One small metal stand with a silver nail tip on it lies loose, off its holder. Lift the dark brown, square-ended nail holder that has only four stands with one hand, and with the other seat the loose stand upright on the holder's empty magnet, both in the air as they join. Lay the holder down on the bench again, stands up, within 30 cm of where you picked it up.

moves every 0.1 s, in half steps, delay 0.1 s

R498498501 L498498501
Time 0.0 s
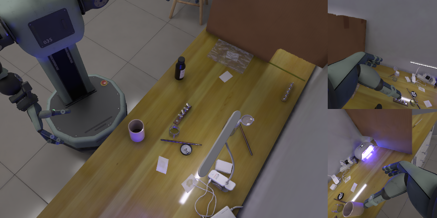C561 R424687337591541499482538409080t513490603i518589604m503590605r489590602e333614365 L519645441500548412400505502081t513510603i518411604m503411605r489410602e443596465

Lm500501500
Li498500500m500516499r500509501
L499500503i496500500m500537488r500536496
Li496500500m501547468r502554473
Li497500500m502536463r502545457
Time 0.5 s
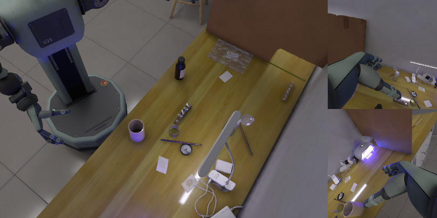C561 R424687337591541499482538409080t513490603i518589604m503590605r489590602e333614365 L519645441500548412400505502073t513510603i515411604m503437600r489433602e443596465

Lm501517472r502522462
Lr501504480
Lm500502494r500501493
Lm500500496r500500496
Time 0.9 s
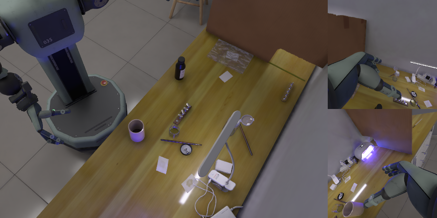C561 R424687337591541499482538409080t513490603i518589604m503590605r489590602e333614365 L519645441500548412400505502060t513510603i513411604m505464566r492467560e443596466

Rm500499500 Lr500499496
Ri498500500m500484499r500491501
Ri496500500m500463488r500464495
Ri496500500m501453468r502446473
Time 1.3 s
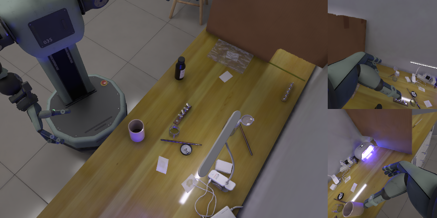C561 R424687337591541499482538409080t513490603i517589604m503580605r489585603e333614365 L519645441500548412400505502061t513511603i513411604m505463563r492466555e444596466

Ri497500500m502464463r502456456
Rm502483472r502479460
hold
Rm500498494
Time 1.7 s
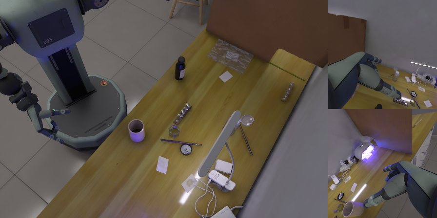C561 R424687337591541499482538409060t513489603i513589604m505537566r491533558e333614365 L519645441500548412400505502061t513511603i513411604m505463562r492466555e444596466

Rm500500496r500500497
L498504497t500496501i500503501
L500512488502500499500t500493501i500507501
L505526474504498500500t500492501i500510501
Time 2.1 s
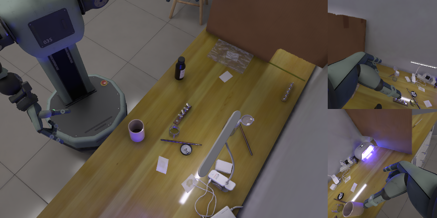C561 R424687337591541499482538409061t513489603i513589604m505537563r491534556e333614365 L519646440500548412400505502058t513509604i513413604m505463562r492466555e444596465

L510540457507498500500t500494500i500506500
L513554444510498501500t500495501i500504501
L515564435511498503500t500485501i500513501m501500498r500500498
L517568430511498503500t500499500i500501500m501500500r500500501
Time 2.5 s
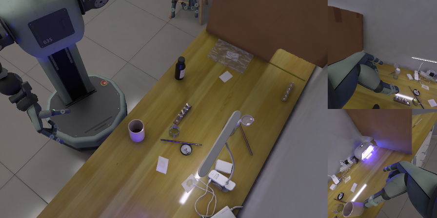C561 R424687337591541499482538409061t513489603i513589604m505537563r491533556e333614365 L522656429501554416400504501046t513501605i513421606m505463562r492466555e447598456

L516568428512498500500r500500501
L517568430512498500500m500500501r500500501e511548412
L517568430512496500500
L513568427512496500500e496548430
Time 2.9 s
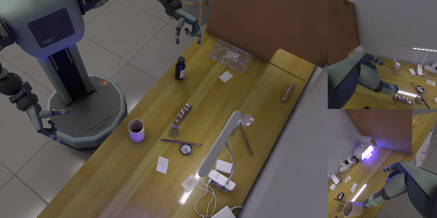C561 R424687337591541499482538409061t513489603i513589604m505537563r491533556e333614365 L526672413502561421400503500044t513500605i513422605m506463562r492466556e451607439

L509566425512498500500e493532456
L505564425513498502500e493522472
L502562425513498502500e493520476
L498560422512498500500e498520478
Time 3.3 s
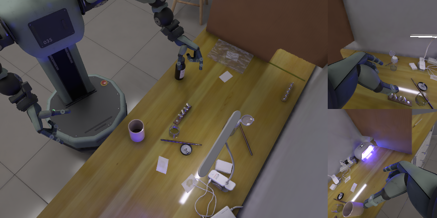C561 R424687337591541499482538409061t513489603i513589604m505537563r491533556e333614365 L528689393502569428400501499045t513500605i513422605m505463562r492466556e450615427

L496560419512498500500e505520481
L495560420514496501500e516524484
L496560421514496501500e526528485
L497560420512498500500e537534483
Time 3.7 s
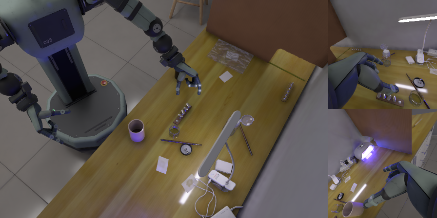C561 R424687337591541499482538409061t513489603i513589604m505537563r491533556e333614365 L528702377502575434400501497045t513500605i513422605m505463562r492466556e451619424

L497560420512498500500e544542481
L499556427512496500500e536550474
L497548437512496500500e529552474
R499500503 L498536453507498500500e521544481
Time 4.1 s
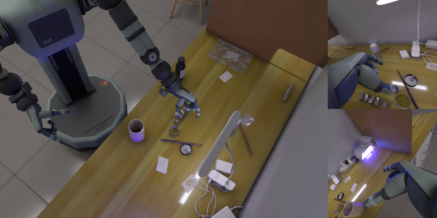C561 R424687337591541499482538409061t513489603i513589604m505537563r491533556e333614365 L527715360503581441400500495045t513500605i513422605m505463562r492466556e459627420

L499524470504500500500e511534484
L499512487
hold
L498498501
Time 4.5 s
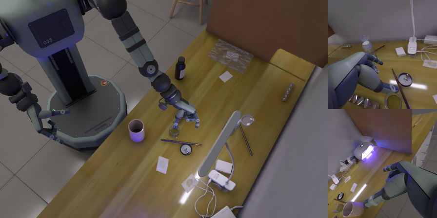C561 R424687337591541500482538409061t513489603i513589604m505537563r491533556e333614365 L527720354503583444400500495045t513500605i513422605m505463562r492466556e462634417

hold
hold
hold
hold
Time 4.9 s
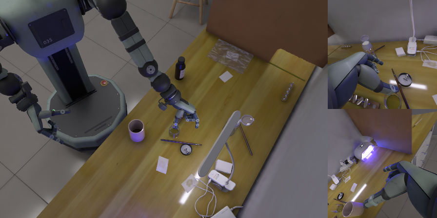C561 R424687337591541500482538409061t513489603i513589604m505537563r491533556e333614365 L527720354503583444400500495045t513500605i513422605m505463562r492466556e462634417

L502496503
hold
L500498504
hold
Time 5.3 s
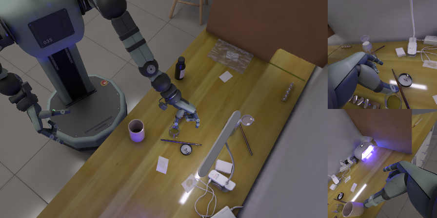C561 R424687337591541500482538409061t513489603i513589604m505537563r491533556e333614365 L527720354503583444400500495045t513500605i513422605m505463562r492466556e462634417

hold
L502506499
L501514495
L502526487498500501500
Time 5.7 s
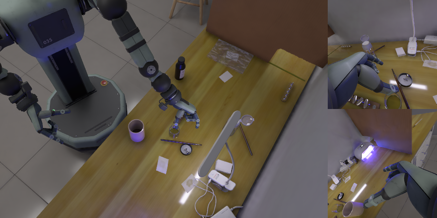C561 R424687337591541500482538409061t513489603i513589604m505537563r491533556e333614365 L527721353503583444400500495045t513500605i513422605m505463562r492466556e462634417

L503538482
L505542481496500500500
L506542483
L505530488497502499500
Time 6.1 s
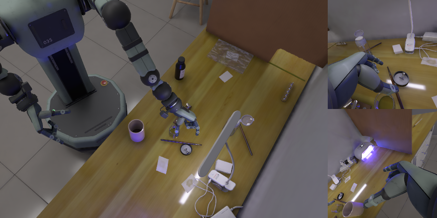C561 R424687337591541500482538409061t513489603i513589604m505537563r491533556e333614365 L528729349502582442400500495045t513500605i513422605m505463562r492466556e465642414

L502518492
hold
hold
L499498503
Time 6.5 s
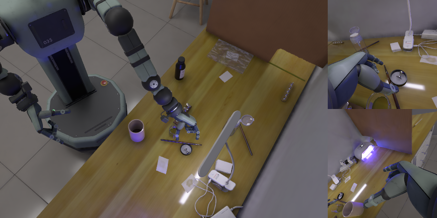C561 R424687337591541500482538409061t513489603i513589604m505537563r491533556e333614365 L528733347502581442400500496045t513500605i513422605m505463562r492466556e466647413

hold
hold
L499502498
L499504494
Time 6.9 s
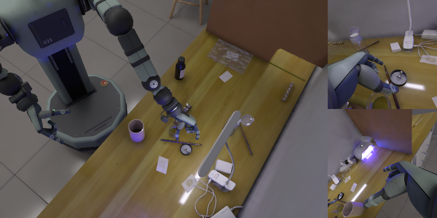C561 R424687337591541500482538409061t513489603i513589604m505537563r491533556e333614365 L528733347502581442400500496045t513500605i513422605m505463562r492466556e466647413

L500508488
L501512481
L499518479
L499520479
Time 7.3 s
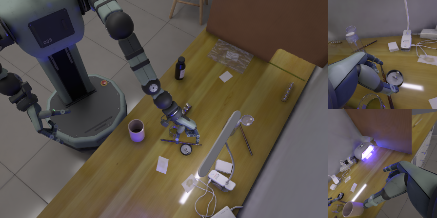C561 R424687337591541499482538409061t513489603i513589604m505537563r491533556e333614365 L528736343502581442400500496045t513500605i513422605m505463562r492466556e466651412

L500520484502500499500
L499520491
L500518496
L499514498
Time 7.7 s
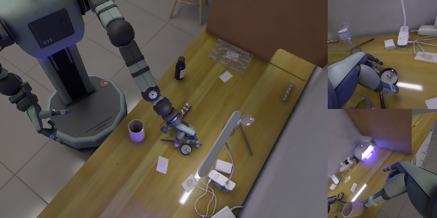C561 R424687337591541500482538409061t513489603i513589604m505537563r491533556e333614365 L528741340502582443400500496045t513500605i513422605m505463562r492466556e467658410

L500510500
L501506502
hold
hold
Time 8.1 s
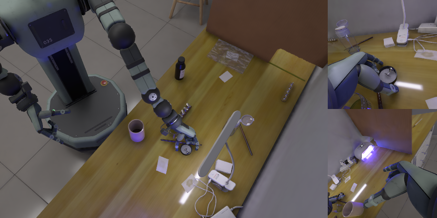C561 R424687337591541500482538409061t513489603i513589604m505537563r491533556e333614365 L528743339502582442400500496045t513500605i513422605m505463562r492466556e467661410

hold
L499500503t500497500i500504500
Lt500495500i500505500
L499502503i499505500
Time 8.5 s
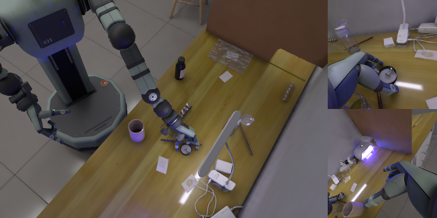C561 R424687337591541500482538409061t513489603i513589604m505537563r491533556e333614365 L528743339502582442400500496043t513499604i513424605m505463562r492466556e467661410

Lt499495500i499505500
L501504502t499495500i500505500
Li500505500
Lt499496500i500505500
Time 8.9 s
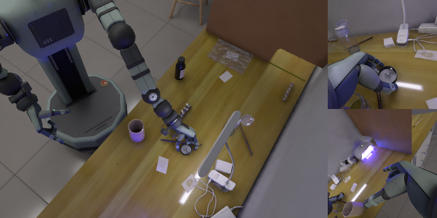C561 R424687337591541499482538409061t513489603i513589604m505537563r491533556e333614365 L529743339502582442400500496036t514495604i513430605m505463562r492466556e467662410

Lt499495500i500505500
Li500505500
Lt499495500i500505500
Lt498495500i499505500
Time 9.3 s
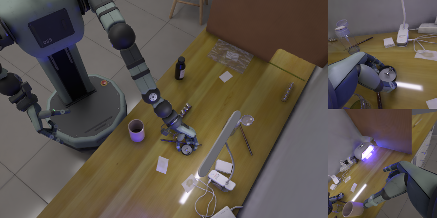C561 R424687337591541499482538409061t513489603i513589604m505537563r491533556e333614365 L529743339502582442400500496032t514492604i513433605m505463562r492466556e467662410

Lt499499500i500501500
Lt499495500i500505500m500500499r500500499
Lt499493500i501507499m500500497r500500497
L497504502
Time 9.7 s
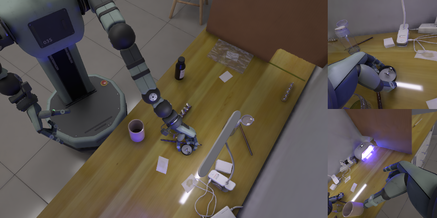C561 R424687337591541500482538409061t513489603i513589604m505537563r491533556e333614365 L529743339503581442400501496030t514491605i513434606m505463562r492466555e467662410

Lt499492499i500508499m500500497
Lm500500497r500500498
hold
hold
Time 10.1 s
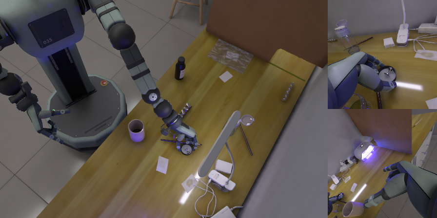C561 R424687337591541500482538409061t513489603i513589604m505537563r491533556e333614365 L529743339502582442400500496029t514491604i513435605m505463558r492466552e467662410

L498498504m500500497r500500498
L498492504
L499480503
L498468501m500499499r500499498
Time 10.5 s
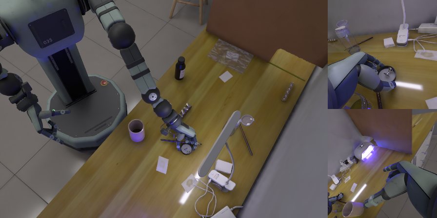C561 R424687337591541500482538409061t513489603i513589604m505537563r491533556e333614365 L528742339502582443400500496029t513490604i512435605m505463555r492466550e467661410

L498464501
L498464501
L499474503
L499484503
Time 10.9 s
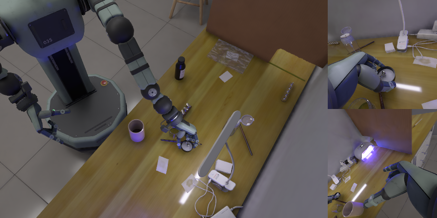C561 R424687337591541500482538409061t513489603i513589604m505537563r491533556e333614365 L528735339503582442400500496029t513490604i512435605m505462554r492465548e466654411

L499492503
hold
hold
hold
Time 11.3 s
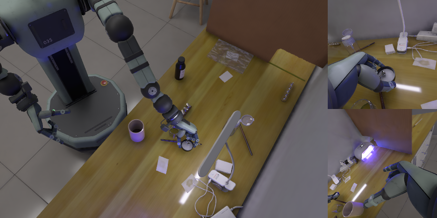C561 R424687337591541500482538409061t513489603i513589604m505537563r491533556e333614365 L528734339502582442400500496029t513490604i512435605m505462554r492465548e466653411

hold
Le522504510
Le536504518
Le537506520
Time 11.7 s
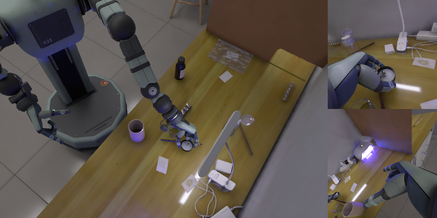C561 R424687337591541500482538409061t513489603i513589604m505537563r491533556e333614365 L528734339502582442400500496029t513490604i512435605m505462554r492465548e468653412

L499498503e537510520
L498496501e537514520
Le534518519
Le533520520
